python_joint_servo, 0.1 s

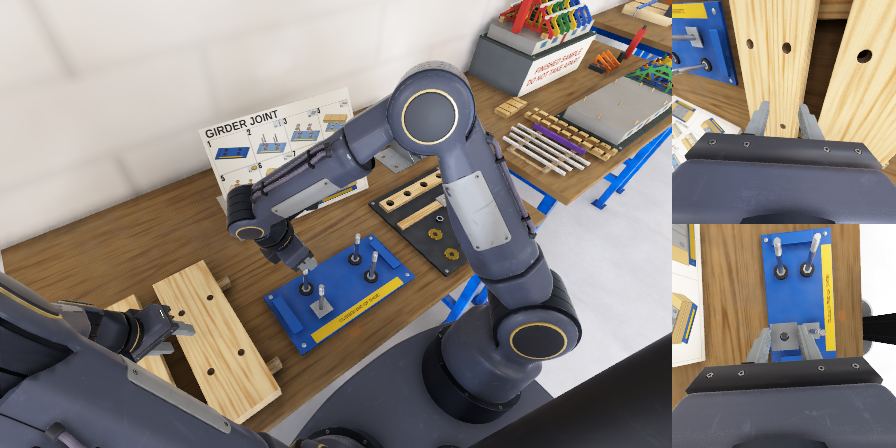R joints -36 51 1 92 -38 73 -30, 425 -33 137, 0 -44 -90, -100 -1 0, 39. L joints 6 29 -19 110 26 40 136, 429 253 97, 11 -42 -90, 5 91 -42, 42. Torso joints 582. Base. Camera 43 192 760, 51 -41 -76, -59 -80 3
right.servo_j([-0.623, 0.895, 0.020, 1.604, -0.667, 1.271, -0.524])
right.gripper.move(0.039)
left.servo_j([0.102, 0.513, -0.332, 1.926, 0.451, 0.706, 2.368])
left.gripper.move(0.042)
torso.move(0.582)
base.move(0.000, 0.000, 0.000)

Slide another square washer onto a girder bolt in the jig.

right.servo_j([-0.619, 0.914, 0.016, 1.605, -0.673, 1.252, -0.518])
right.gripper.move(0.029)
